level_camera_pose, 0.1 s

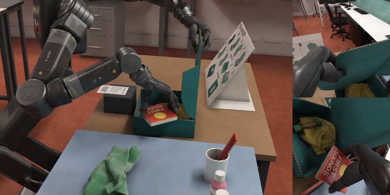R 54 590 1137, 7 99 -13, 89 0 46, 95, tips 15 -10 124, 21 100 125, 5 100 125, -12 99 122, -27 91 109. L 208 440 1356, -9 80 -60, -99 0 15, 0, tips 15 -38 124, 21 -51 126, 5 -51 123, -12 -50 120, -27 -50 109. Base. Camera 1468, 1 43 90, 100 -3 0
R513647534507599487589500546095t500500500i500500500m500500500r500500500l500500500 L552610589491580440401500515000t500500500i500500500m500500500r500500500l500500500 B500500500

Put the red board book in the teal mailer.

R514648542506599487591500541081t500524504i499487502m500492501r500499500l500502499 Lt500478491i499515494m500504498r501502499l501500500
